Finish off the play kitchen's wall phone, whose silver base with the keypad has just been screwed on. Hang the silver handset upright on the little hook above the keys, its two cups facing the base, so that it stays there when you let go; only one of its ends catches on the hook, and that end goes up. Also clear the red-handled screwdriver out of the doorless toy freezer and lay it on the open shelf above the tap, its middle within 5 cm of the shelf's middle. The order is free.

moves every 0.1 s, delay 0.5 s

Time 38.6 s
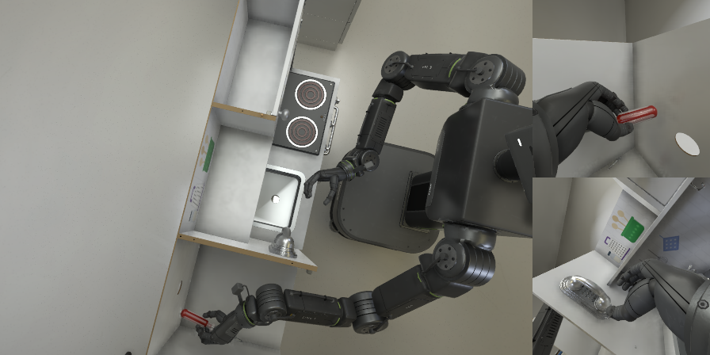C584 R536768261463480409409490540039t513514605i518565605m504565605r489565602l476567592e601771358 L459747179426567506539536585018t514477604i518447606m503445605r490452602l476449592e568759182

L533447545495516513500e498491493
L535452550495516514500
L536458554495516514500
L536465558495516514500
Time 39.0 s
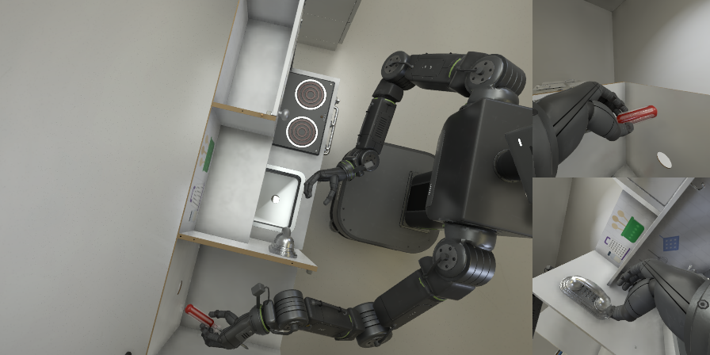C584 R536768261463480409409490540039t513514605i518565605m504565605r489565602l476567592e601771358 L466723187422560515548543576018t514477604i518447605m503445605r490452602l476449592e568754176

L536472561495516514500e491501509
L534480565496515513500e489504515
L532488568497514512500e486508522
L527497571498513510500e484513531
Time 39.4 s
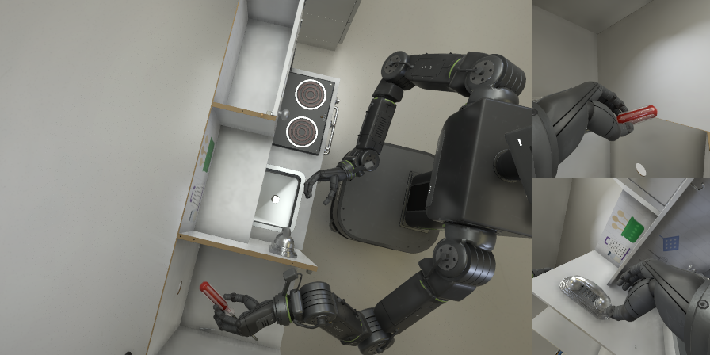C584 R536768261463480409409490540039t513514605i518565605m504565605r489565602l476567592e601771358 L477704202418550527554555564018t514477604i518447605m503445605r490452602l476449592e567750173

L521505573499512507500e483517539
L512514573500510504500e484519546
L503523571500508500500
L493533565500505495500
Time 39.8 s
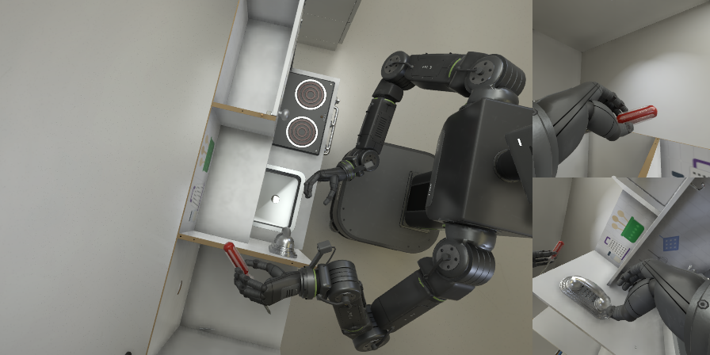C584 R536768261463480409409490540039t513514605i518565605m504565605r489565602l476567592e601771358 L488694223416539538555567550018t514477604i518447605m503445605r490452602l476449592e564751176

L485543558500502490500
L478551547501499486500e501516540
L473557538500497483500e502513535
L470560529500495480500t502483495l501501500e502509531
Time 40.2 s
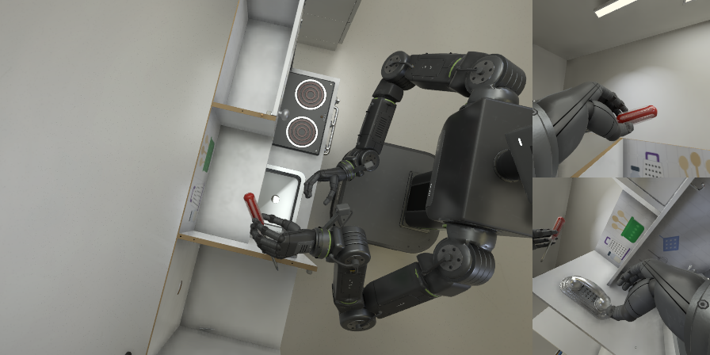C584 R536768261463480409409490540039t513514605i518565605m504565605r489565602l476567592e601771358 L496695248419533549555573541018t514477604i518447605m503445605r490452602l476449592e558756189

L468562523499493478500e501507532
R501499500 L467562515498491476500e501505533
L468560509498491475500
L475555504498493479500
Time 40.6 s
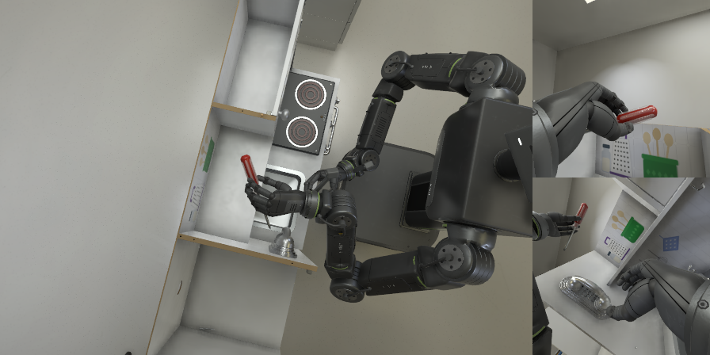C584 R536768261463480409409490540039t513514605i518565605m504565605r489565602l476567592e601771358 L491709268424540552562567540018t514477604i518447605m503445605r490452602l476449592e557763205

L483548501499495485500
L491540499499497491500
L496530499
L499518499
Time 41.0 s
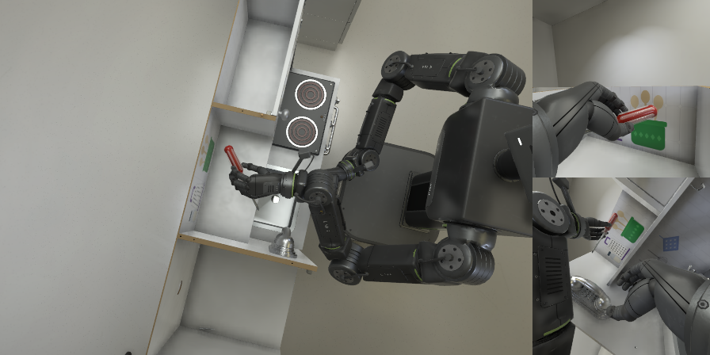C584 R536768261463480409409490540039t513514605i518565605m504565605r489565602l476567592e601771358 L480731277433558546574550545018t514477604i518447605m503445605r490452602l477450592e557766216

Lt501488497i499508498m500504499
L501502499l499500500
hold
L501499500m500504498
